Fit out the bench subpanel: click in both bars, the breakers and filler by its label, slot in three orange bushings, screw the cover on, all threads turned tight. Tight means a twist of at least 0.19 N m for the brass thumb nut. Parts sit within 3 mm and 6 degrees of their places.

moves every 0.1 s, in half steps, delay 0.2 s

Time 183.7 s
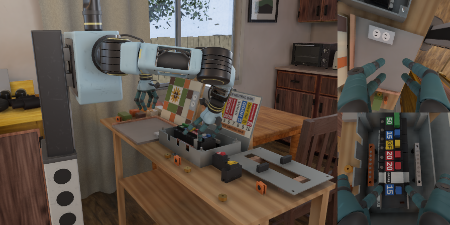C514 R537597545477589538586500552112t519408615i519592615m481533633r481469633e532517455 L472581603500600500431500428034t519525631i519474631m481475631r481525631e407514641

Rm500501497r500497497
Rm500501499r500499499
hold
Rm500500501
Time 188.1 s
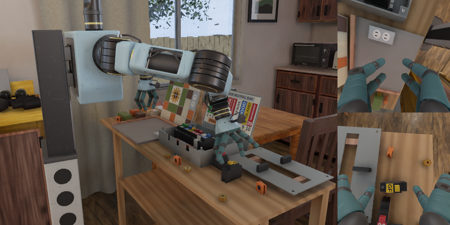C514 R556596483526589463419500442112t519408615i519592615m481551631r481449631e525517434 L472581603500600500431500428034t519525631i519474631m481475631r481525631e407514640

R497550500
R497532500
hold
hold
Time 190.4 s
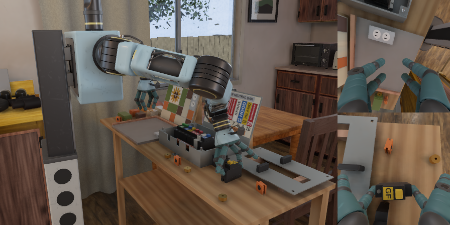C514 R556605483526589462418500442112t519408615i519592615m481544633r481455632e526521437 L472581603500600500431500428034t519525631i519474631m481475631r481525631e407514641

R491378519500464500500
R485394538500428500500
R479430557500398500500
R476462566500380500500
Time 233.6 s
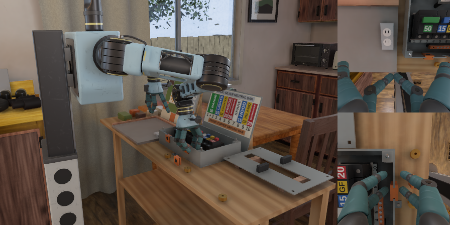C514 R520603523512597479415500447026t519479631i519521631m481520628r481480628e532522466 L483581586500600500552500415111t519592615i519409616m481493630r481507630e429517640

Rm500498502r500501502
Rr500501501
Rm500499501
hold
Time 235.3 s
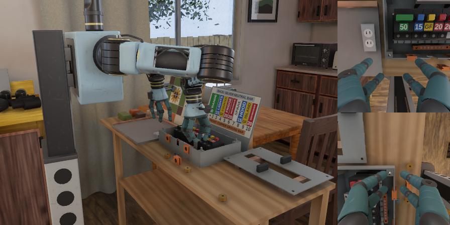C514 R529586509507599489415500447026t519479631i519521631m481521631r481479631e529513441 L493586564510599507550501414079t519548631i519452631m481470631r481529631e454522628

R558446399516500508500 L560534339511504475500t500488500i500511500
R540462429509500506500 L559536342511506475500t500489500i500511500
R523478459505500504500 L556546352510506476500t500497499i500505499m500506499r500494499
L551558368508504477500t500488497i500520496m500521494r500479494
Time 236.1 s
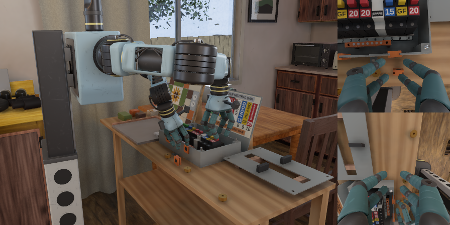C514 R541576489500600500415500447026t519479631i519521631m481521631r481479631e515510418 L510600522531593518547501412035t519527630i519475630m481481629r481519629e479532587

hold
Lm500499500
hold
hold
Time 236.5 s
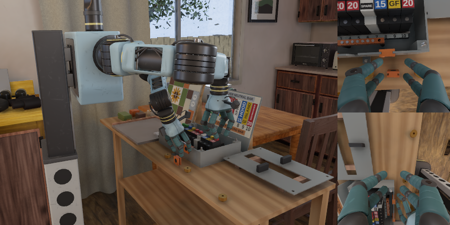C514 R541576489500600500415500447026t519479631i519521631m481521631r481479631e515510418 L511603520533593518547500412043t519530631i519470631m481470631r481529631e479534583

hold
hold
R495498503 L498498504
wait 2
R497498502
hold
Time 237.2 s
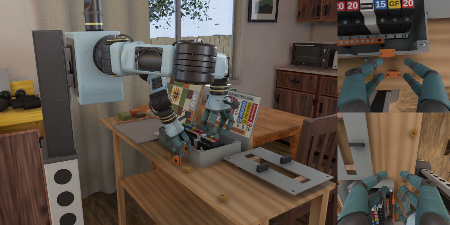C514 R541576489500600500415500447026t519479631i519521631m481521631r481479631e515510418 L511603520533593518547500412043t519530631i519470631m481471631r481530631e479534583

R498498501
hold
L496502501
L496512501
L496524501
L497530500
L497530500
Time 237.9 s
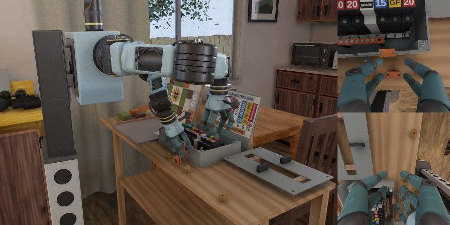C514 R541576489500600500415500447026t519479631i519521631m481521631r481479631e515510418 L511604520533593518547500412043t519530631i519470631m481471631r481530631e479534583

L498524501
L497518502
hold
hold
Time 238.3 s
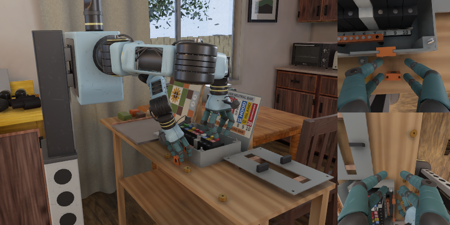C514 R541576489500600500415500447026t519479631i519521631m481521631r481479631e515510418 L511609520533593518547500412043t519530631i519470631m481471631r481530631e479536582

hold
hold
Lm500508500r500492500
Lm500512500r500487500
Lm500518495r500482495
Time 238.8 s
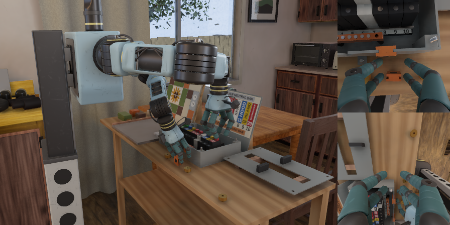C514 R541576489500600500415500447026t519479631i519521631m481521631r481479631e515510418 L511610520533593518547500412043t519530631i519470631m481471631r481530631e478537582

Lm500518494r500482494
Lm500518494r500482494
Lm500518494r500482494
hold
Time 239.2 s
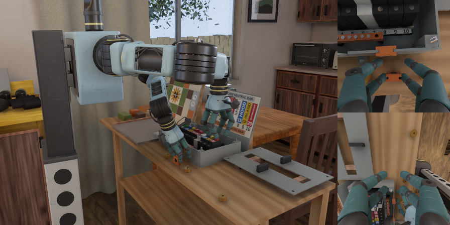C514 R541576489500600500415500447026t519479631i519521631m481521631r481479631e515510418 L511610520533593518547500412043t519530631i519470631m481478631r481522631e478537582

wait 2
L497480500
L498454501
L498416504500498500500
L498386514
L498368536500496500500
L500368562500494500500
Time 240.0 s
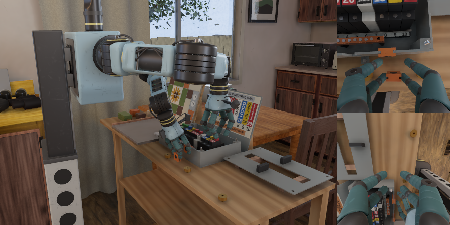C514 R541576489500600500415500447026t519479631i519521631m481521631r481479631e515510418 L511602520533593518547500412043t519530631i519470631m481478631r481522631e480532585

L501392595500492500500
L502428619500492500500
L503492614
L502546592503496500500
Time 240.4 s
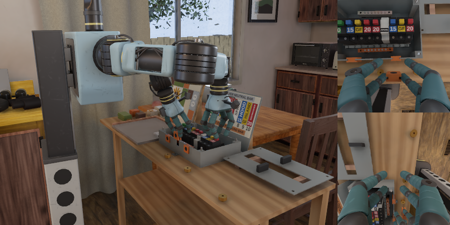C514 R541576489500600500415500447026t519479631i519521631m481521631r481479631e515510418 L511582530533593518550499413043t519530631i519470631m481478631r481522631e478524598

L499568557
L497562530
L497538512
L496520505
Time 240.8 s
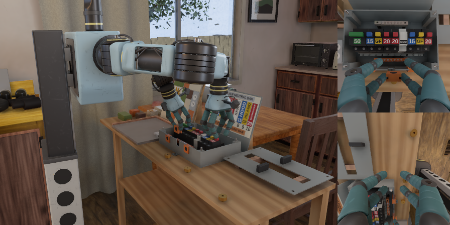C514 R541576489500600500415500447026t519479631i519521631m481521631r481479631e515510418 L512588544532593519552500414043t519530631i519470631m481478631r481522631e474525606

hold
hold
hold
hold
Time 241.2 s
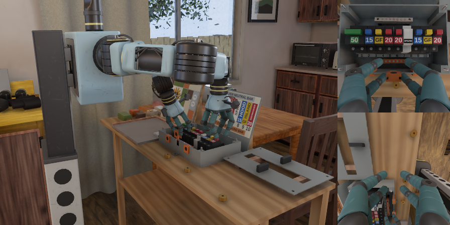C514 R541576489500600500415500447026t519479631i519521631m481521631r481479631e515510418 L512591545532593520552500414043t519530631i519470631m481478631r481522631e473527606

hold
L497504500
L497508500
L497512500
L497514500
L497514500
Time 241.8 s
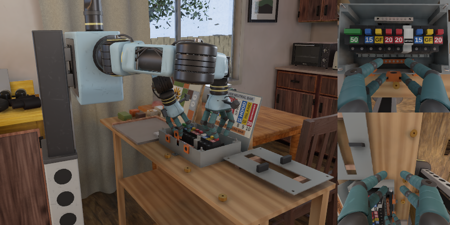C514 R541576489500600500415500447026t519479631i519521631m481521631r481479631e515510418 L512592545532593520552500414043t519530631i519470631m481478631r481522631e473527606

L497516500
L497516500
L498514501
L497512502
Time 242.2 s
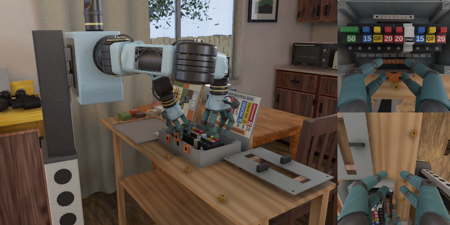C514 R541576489500600500415500447026t519479631i519521631m481521631r481479631e515510418 L512595544532593520552500414043t519530631i519470631m481478631r481522631e473528606

L498510501
hold
hold
hold
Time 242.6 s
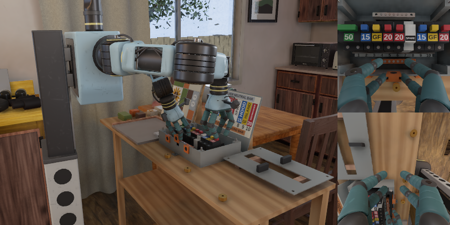C514 R541576489500600500415500447026t519479631i519521631m481521631r481479631e515510418 L511597544532593520552500414043t519530631i519470631m481478631r481522631e473529605

hold
Lm500489500r500511500
Lm500487500r500513500
hold
Lr500514500
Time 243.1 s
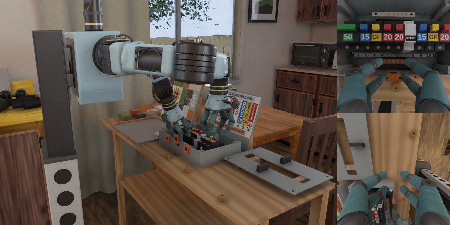C514 R541576489500600500415500447026t519479631i519521631m481521631r481479631e515510418 L512597544532593520552500414043t519530631i519470631m481478631r481522631e473529605

Lm500501500r500511499
Lm500504500r500506500
Lm500505500r500497500
Lm500508500r500492501
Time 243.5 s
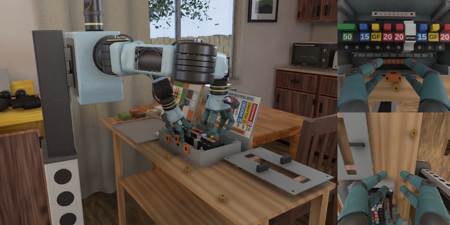C514 R541576489500600500415500447026t519479631i519521631m481521631r481479631e515510418 L512597544532593519552500414043t519530631i519470631m481467631r481536631e473529605

Lm500510500r500491501
Lm500510499r500492500
Lm500504500r500489500
Lm500497500r500488499
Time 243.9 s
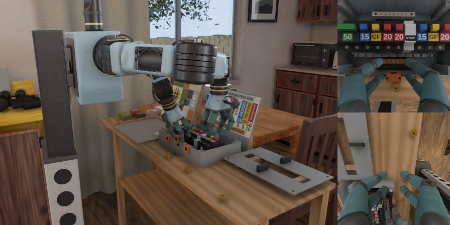C514 R541576489500600500415500447026t519479631i519521631m481521631r481479631e515510418 L512597544532593520552500414043t519530631i519470631m481475631r481532631e473529605

Lm500492500r500488499
Lm500488499r500493499
Lm500488499r500500499
L497490502m500495500r500507500
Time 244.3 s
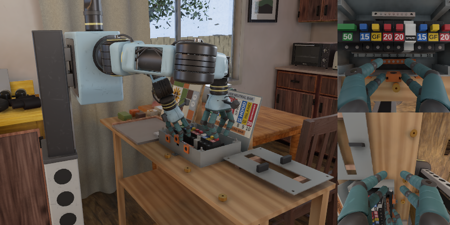C514 R541576489500600500415500447026t519479631i519521631m481521631r481479631e515510418 L512597544532593519552500414043t519530631i519470631m481474631r481523631e473529605

L495478503m500503500r500513500
L497472502499498498500m500506501r500513500
Lr500505501
Lr500499501
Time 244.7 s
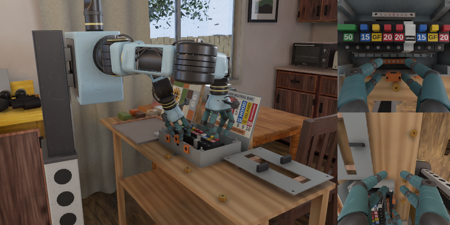C514 R541576489500600500415500447026t519479631i519521631m481521631r481479631e515510418 L512596545532593519552500414043t519530631i519470631m481465630r481527630e473528606

L498496501500500500500
Lr500497500
hold
Rt500499500i500501500
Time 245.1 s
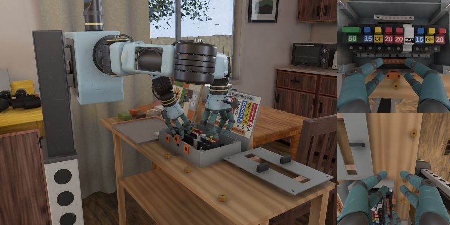C514 R541576489500600500415500447026t519479631i519521631m481521631r481479631e515510418 L512593545532593519552500415043t519530631i519470631m481470631r481531631e473528606

R508504501500488500500 L497494500
R526514501500470500500 L497486500
R553528502500440500500 L497486500
R580542502500410500500 L498490501
R598552503502388499500
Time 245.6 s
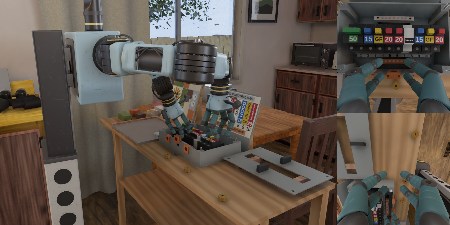C514 R543577489500600500420500440027t519478631i519522631m481521631r481479631e516511419 L511592544532593519552500415043t519530631i519470631m481470631r481530631e473527606

R607556502500376497500
R610558502500370497500
R610558502500368497500e538518564
R606562503500372497500e538518571
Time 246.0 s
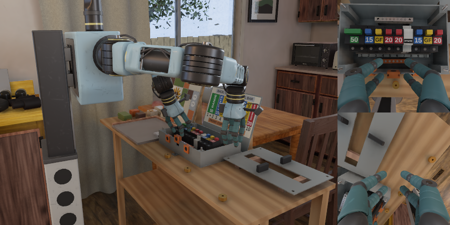C514 R557584489499600500459500409028t519478631i519522631m481521631r481479631e520512425 L512592545532593519552500415043t519530631i519470631m481470631r481530631e473527606

R601564504502380496500
R581558503502406496500
R556548502500440497500
R530532501
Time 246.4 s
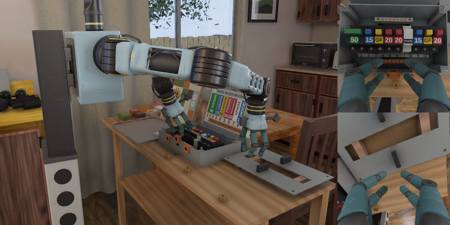C514 R576596490498600500535501406028t519478631i519522631m481521631r481479631e527517438 L512592545532593519552500415043t519530631i519470631m481470631r481530631e473527606

L496498501
R503506500500496497500
hold
hold
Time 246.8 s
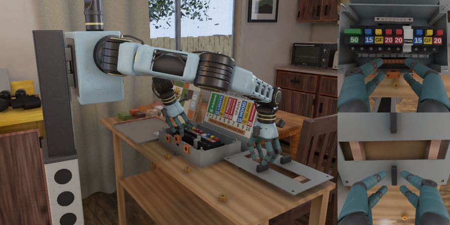C514 R581601490499600500552500414028t519478631i519522631m481521631r481479631e528519441 L512591545532593519552500415043t519530631i519470631m481470631r481530631e473527606

hold
Lm500511500r500488500
Lm500511501
Lm500511500r500489500
Lm500512499r500488499
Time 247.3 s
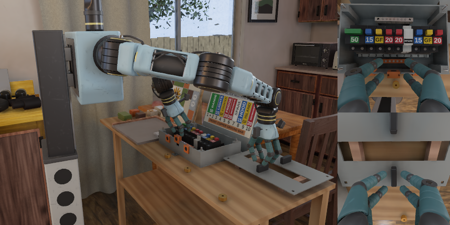C514 R582601490500600500552500415028t519478631i519522631m481521631r481479631e528519441 L511591545532593519552500415043t519530631i519470631m481475631r481526631e473527606

Lm500513498r500488499
Lm500513498r500488498
Lr500491498
hold
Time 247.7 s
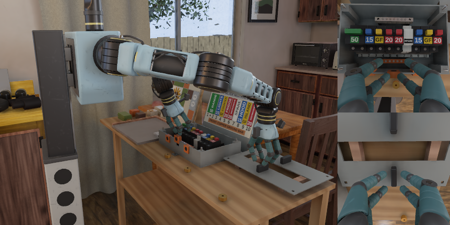C514 R582601490500600500552500415028t519478631i519522631m481521631r481479631e528519441 L511591545532593519552500415043t519530631i519470631m481488630r481512631e473527606

hold
R497508500 L498504501
R497520500499500498500 L498510501
R497528500 L498516501
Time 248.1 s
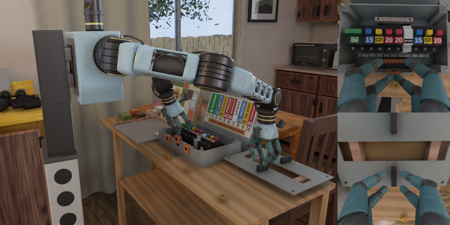C514 R582601490500600500552500415028t519478631i519522631m481521631r481479631e528519441 L511592545532593519552500415043t519530631i519470631m481493630r481507630e473527606

R498530501 L498520501
R498526501 L497522500m500503499
R498520501 L497524500m500505498
L497524500m500506497
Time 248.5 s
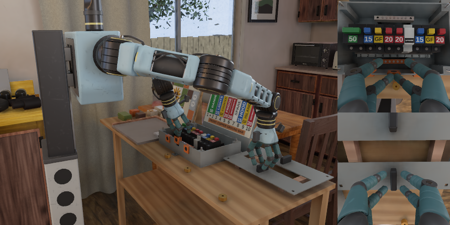C514 R582606490500600500552500415028t519478631i519522631m481521631r481479631e529521442 L512594545532593520552500415043t519530631i519470631m481494630r481507630e473527606

L497524500m500507497
R496500501 L497524502
L497522502m500503499
L497520502m500501500r500497500
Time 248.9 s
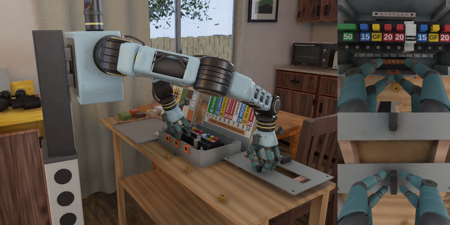C514 R582608490500600500552500415028t519478631i519522631m481521631r481479631e529522443 L512597545532593520552500415043t519530631i519470631m481495629r481507629e473529605

Lr500495500
L497520502m500502500r500493500
L497520502r500492500
L497514502m500504500r500492500
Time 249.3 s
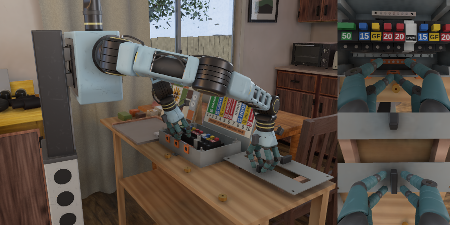C514 R581608490500600500552500415028t519478631i519522631m481521631r481479631e529522444 L512598544532593519552499415043t519530631i519470631m481494629r481506629e473529606

L495506503m500506500r500492499
L495496503m500509499r500492499
L496488505
L495486503m500502498r500500497
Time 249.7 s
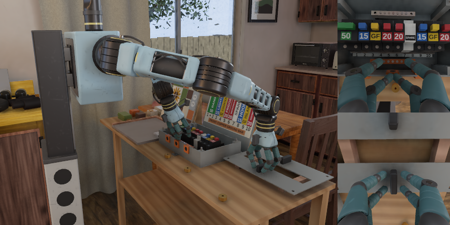C514 R581608490500600500552500415028t519478631i519522631m481521631r481479631e529522444 L512597544532593519552499415043t519530631i519470631m481493630r481505630e473529606

L497488502r500500498
Lr500499497
R497498500
Lm500502499
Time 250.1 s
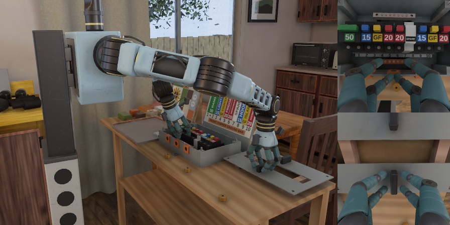C514 R582608490500600500552499415028t519478631i519522631m481521631r481479631e529522443 L511596545532593519552500415043t519530631i519470631m481493630r481507630e473529606

hold
Rt500505500i500494500m500495500r500504500 L497498500t500497500i500503500m500486501r500514501
L491486494498496501500m500480501r500520501
Rt500505500m500495500r500504500 L482474486495488506500r500518501
Rt500505500i500494500m500495500r500504500 L462470464484468519500
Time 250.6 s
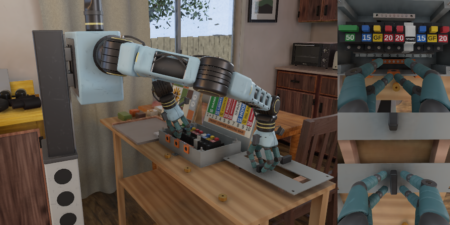C514 R582608490500600500552500415021t519482631i519518631m481518631r481481631e529522443 L511595544532593519552500415039t519528631i519472631m481485631r481516631e473528606

Rt500505500i500494500m500495500r500504500 L439476443473446531500
Rt500505500m500495500r500504500 L427506429462428540500
Rt500501500i500499500m500499500r500504501 L426540430457422540500
Rt500501499i500498499m500498499r500499500 L440572447465440530500
